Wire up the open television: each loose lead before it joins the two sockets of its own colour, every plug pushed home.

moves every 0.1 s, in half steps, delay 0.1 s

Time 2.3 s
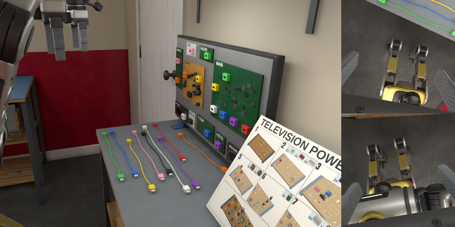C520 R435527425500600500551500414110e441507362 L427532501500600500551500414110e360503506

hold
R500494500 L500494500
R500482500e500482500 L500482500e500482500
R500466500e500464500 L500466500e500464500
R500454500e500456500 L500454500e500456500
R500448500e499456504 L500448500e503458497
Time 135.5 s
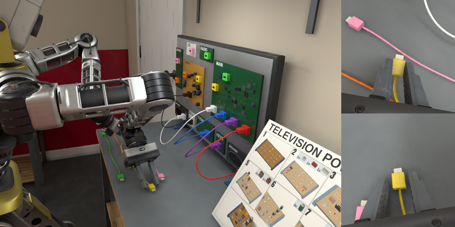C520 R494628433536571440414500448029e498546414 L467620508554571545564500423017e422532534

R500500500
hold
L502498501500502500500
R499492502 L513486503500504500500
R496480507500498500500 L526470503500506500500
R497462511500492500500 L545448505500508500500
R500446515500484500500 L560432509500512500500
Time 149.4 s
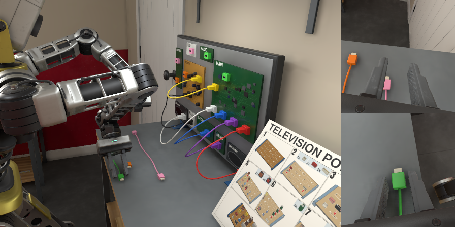C520 R468628447530571436409500458030e486545437 L469601539482564575597500524030e426528527

R500500500
R500500500500500500470
hold
hold
hold
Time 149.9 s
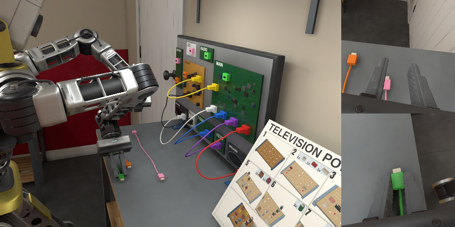C520 R468628446530571436409500458017e486545436 L469601539482564575597500524030e426528527

hold
R499492502
R499484502500498500500
R502478506500490500500
R506476507500482500500
R508482508500474500500
R509490510500468500500
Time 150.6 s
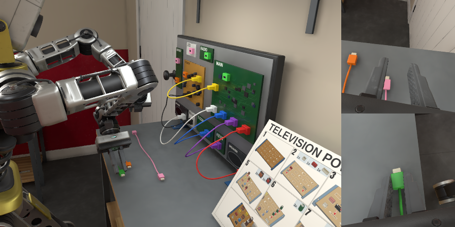C520 R468624447534571438413500452017e486542436 L469601539482564575597500524030e426528527

R511494511498464501500
R513496511500462500500
R511498511500460500500
R511498511500460500500 L495502497
R512496513500462500500 L484510494
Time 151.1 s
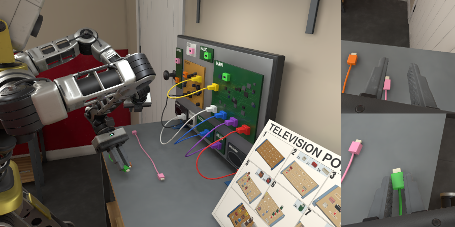C520 R471622450553571453434500425017e484538438 L469601539482564575597500524030e426528527

R509496512500462500500 L468520488
R509496512500462500500 L445534480
R510496514500462500500 L426544472
R510496514500462500500 L415552469
R507496512500462500500 L411554468
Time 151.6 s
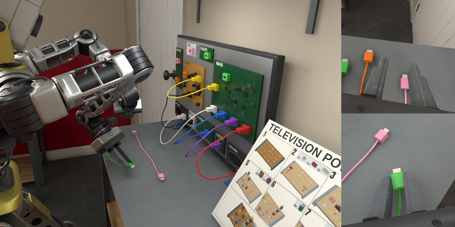C520 R474621454566571475465500407017e482534438 L458608534482564575597500523030e424529530

R507498512500462500500 L417550468
R507498512500464500500e495478497 L429544473
R505498509500472500500 L450530482
R502498508500482500500 L470518489
R503498503500490500500 L488508495
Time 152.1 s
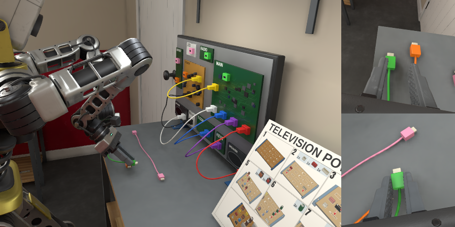C520 R476620457571571498497500400017e481529437 L438621527482564575597500523030e425535532

L498502499
R500500500
hold
hold
L497516513498498499500
L494532524498496499500
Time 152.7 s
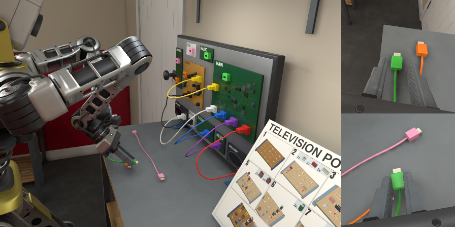C520 R476620458571571501501500400017e481528437 L436621527482564575597500523030e425535532

L494532522
L497520513e498520507
L500510506e493518512
Le491518513
L498502501
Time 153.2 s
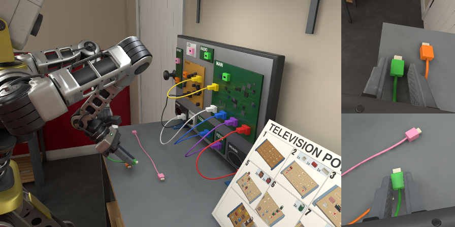C520 R476620458571571501501500400017e481528437 L435628531481565574597500525030e423540535

hold
hold
L500500500500500500470
hold
hold
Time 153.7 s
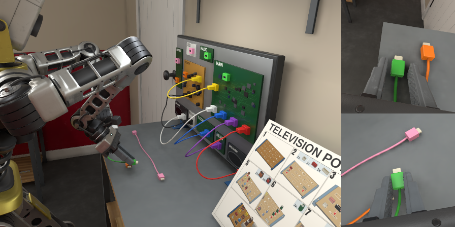C520 R476620458571571501501500400017e481528437 L435628531481565574597500525018e422541536

hold
R500500500500498500500 L502498499
R501500502500494500500 L503490497
R501500502500486500500 L506480492500502500500
R503494503500476500500 L517464485500508500500
R510488506500470500500 L534448481500514500500
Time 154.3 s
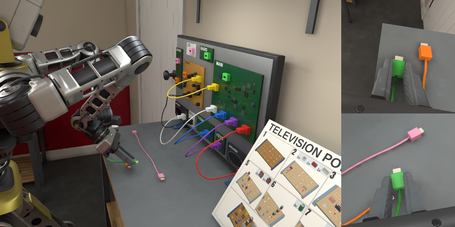C520 R476620458571571504506500400017e481527437 L436626530481565574597500525017e422540536

R527470507500468500500 L554436479500524500500
R544452509500470500500 L569428478502532499500
R559434511500478500500e521432401 L577424477502536499500
R569422511500486500500e534456373 L581424476500538500500
R575418509e539482359 L581424478500540500500
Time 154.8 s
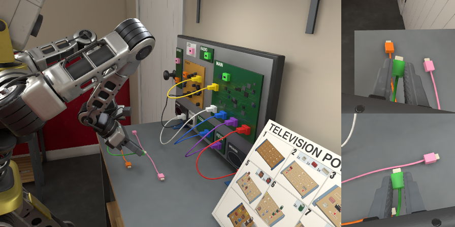C520 R485610460567571522532500405017e485515422 L451608524499565576600500501017e423528531

R578418506e531504369 L581424476500540500500
R578416506e516504390 L581424476500538500500
R576416507e500492415 L581424476500538500500
R574418507e498500430 L581424476500538500500
R576418507e496502445 L580424474500538500500
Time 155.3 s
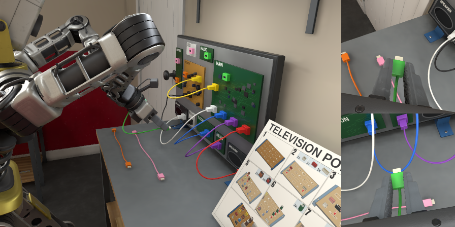C520 R506587462566571524535500406017e490512390 L473588518526565571594500465017e419515527

R576418507e493494458 L580424473499540498500
R577416508e489486474 L578422473499540498500
R577416508 L578422475500540500500
R574418507 L580424474500538500500
R568426505 L580424473501538498500
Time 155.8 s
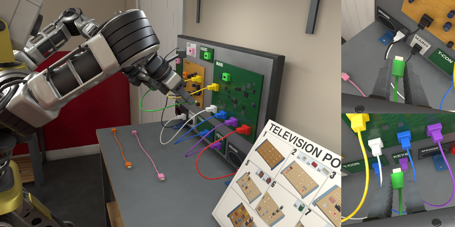C520 R526565464566571524535500406017e488511380 L494567511550565557575500434017e416509526

R557436505 L577424471499540498500
R538456504 L577424469500540500500
R521476503 L575426472500538500500
R511490501 L564436475502534499500
L549450481501526498500
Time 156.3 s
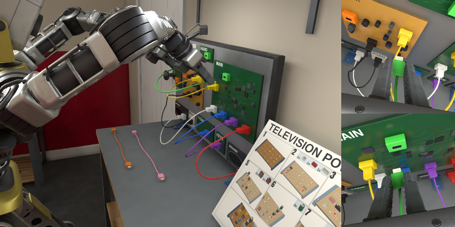C520 R539550465566571524535500406017e488510381 L515546503567565536547500412017e418509523

L530472488499516498500
L513488494
L504496499500502500500
hold
hold
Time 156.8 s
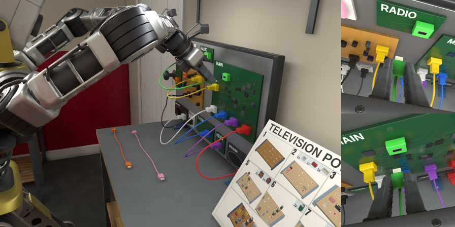C520 R540550465566571524535500406017e488510381 L523539500571565527535500406017e420510520

hold
R512494499502500499500
R522486498
R525486500502498499500
R521490501
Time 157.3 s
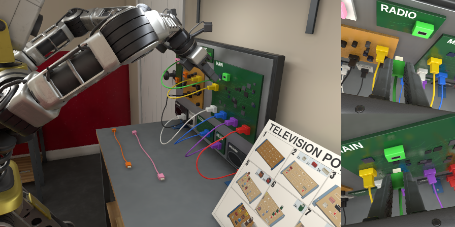C520 R543548465566570525535501406017e488510381 L523539500571565527535500406017e420510520

R515494502
R511498503
R511500503
R511500503
R513500503
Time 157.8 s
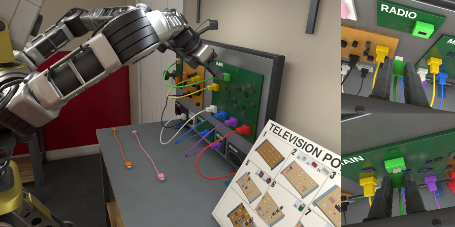C520 R546547465566570526535501407017e489511382 L522539500571565527535500406017e420510520

R518500504
R522500505
R526500503
R524500504
hold
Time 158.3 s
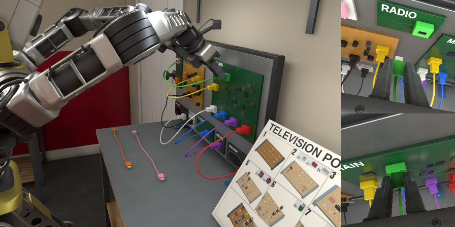C520 R548547466565571526536501407017e489511384 L522538500572565527535500406017e420510520

R513500503
R509502502
R506502500
R504502501
hold
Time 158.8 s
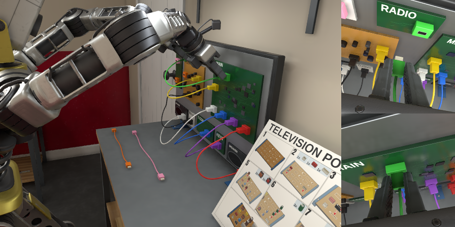C520 R548547466566570526536501407017e489511384 L522538500571565527535500406017e420510520

hold
R502502499500500500500
hold
hold
hold
R500500500
hold
hold
hold
R500500500500500500513
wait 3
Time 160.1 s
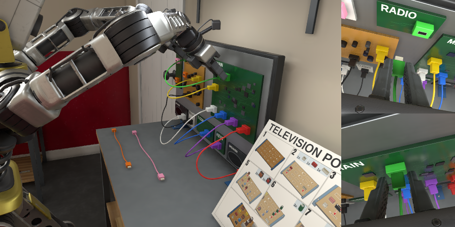C520 R548547466566570526536501407030e489511383 L522539500571565527535500406017e420510520

L501500498
R495494497 L506500492
R490486494 L513500486
R480476487 L521500478
R472472474 L526500472
R472476458 L522500473
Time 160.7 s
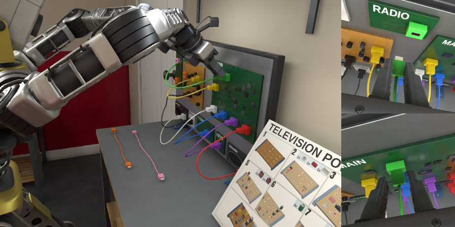C520 R545544465566570526536501407030e488510381 L525539498571565527535500406017e423511517

R476486450 L518500481
R485494459 L510500491
R490498472 L503500497
R494500487
R499500496
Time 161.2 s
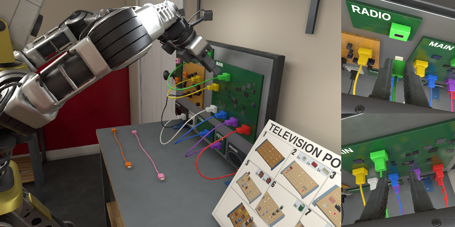C520 R540541454566570526536501407030e486510371 L529539493571565527535500406017e426512512

hold
hold
L508492508
L516482514501500502500
L519482516
L516484514501500502500
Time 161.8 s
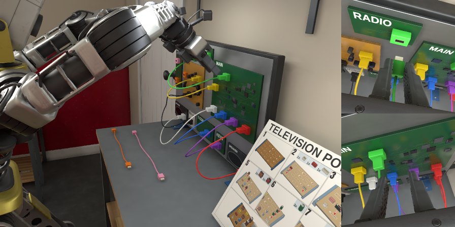C520 R540541454566570526536501407030e486511370 L531537495571565527535500406017e427513511

L513490509
L512496505
L512500505
L510500506
L510500506
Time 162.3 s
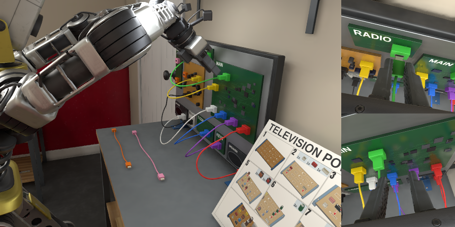C520 R540541454566570526536501407030e486511370 L534535497570566527535500406017e430514507

L510500508
L515500508
L518500512
L520500513
L520498511
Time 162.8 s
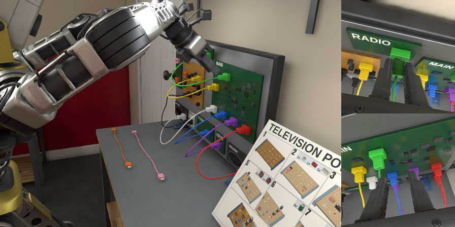C520 R539540454566570526536501407030e486511370 L536535498569567526535500406017e431516504

L513498509
L510500508
L505500505
L502500501
L501500502
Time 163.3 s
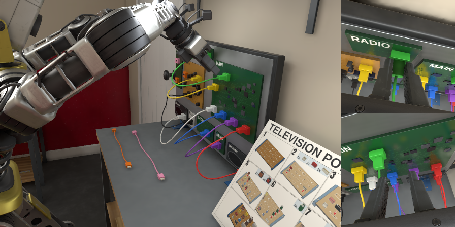C520 R540540454566570526536501407030e486511370 L536535498570567526535500406017e431516504

hold
hold
L502500501500500500513
hold
hold
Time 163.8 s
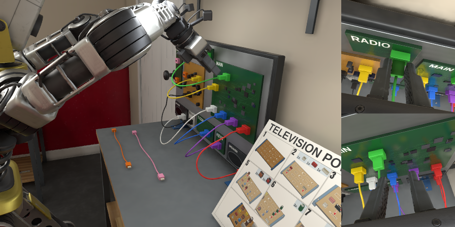C520 R540541454566570526536501407030e486511370 L537535499570566527535500406029e431516505

hold
R498500499 L498498499
R487504499500506500500 L493492498501500496500
R475510498500514500500 L489484497502500493500
R454518500500524500500 L482478494505500488500
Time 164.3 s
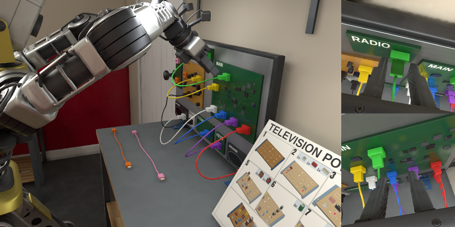C520 R538541454567570524533501406030e485510370 L536534498572564527535500406030e430515506

R438526500500532500500e489470528 L477474492505500486500
R430532500500536500500e486466541 L475480498504498491500
R427534499500538500500 L474492511502494493500
R427538499501538502500 L463510531499486498500
R425540499501538502500 L449526551497478503500
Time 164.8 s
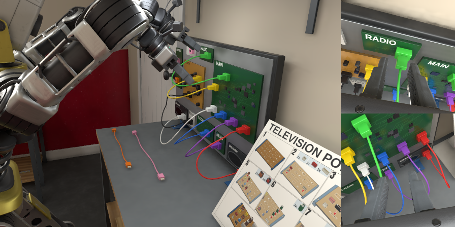C520 R521549453571570503503501400030e483503379 L529530499576557531538500408030e424509512

R425542499500540500500 L437538566495470505500
R427544499500540500500 L428550573495464505500
R429548498499538502500 L426558573495464503500
R432550500501538502500e485494574 L430566570495464505500
R434552499500540500500 L433572568493462506500
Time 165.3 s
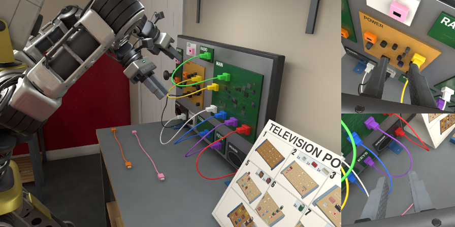C520 R501561453567570477467501406030e480499397 L511542517562561549563498423030e415507524

R434554499500540500500 L436578563493462506500e486510524
R435556499501538502500 L443586557495464505500e495514520
R437560498501538502500 L449592549495464505500
R442564499501540502500 L455598541495464505500
R446566500500538500500 L462602535495464505500
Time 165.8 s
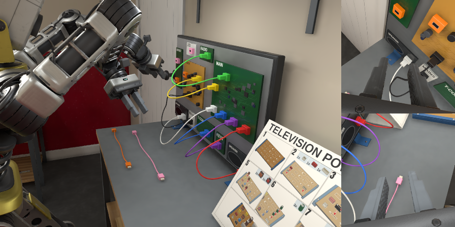C520 R483577453555570455435501424030e477502417 L496565532540566564586498449030e412511531

R450568499500538500500 L470606527495464505500
R454572498501538502500 L476602519495466503500
R460576498501538502500 L484582510495472503500
R465578499500538500500e503550541 L491558505497480503500
R470578498500538500500e503552536 L496532501499490502500
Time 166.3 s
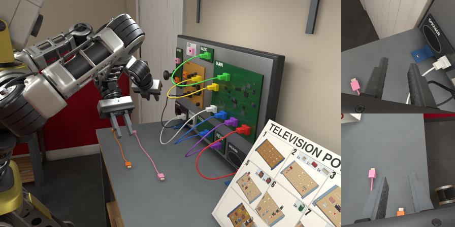C520 R471596453535570438413500452030e477514432 L489590538517570569597500477030e420523532

R477576498502536501500 L498514501
R485562500502530501500
R492546500500522500500
R496526499500512500500
R498510501
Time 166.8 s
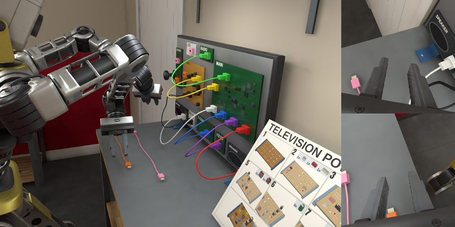C520 R466613452516570431403500478030e479527439 L488593538514571569598501479030e422526531

R500502500
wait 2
B500500501
B500500511
B500500528
B500500545
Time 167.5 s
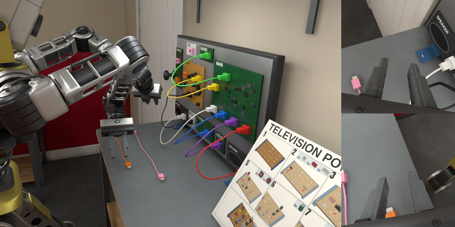C520 R466613453517571431403500477030e479528440 L487593539514571569598501480030e421526532

R499500502 L497500503 B500500554
L498500501500498500500 B500500553
L500500500 B500500543
L501500498500500500500 B500500525
hold
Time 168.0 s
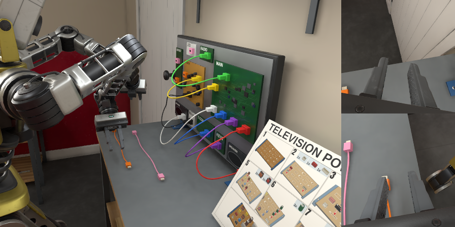C520 R461613467529571435408500460030e476528457 L467593555501571571600500499030e403526536

R501500498 L503500497
hold
L500500500
hold
hold
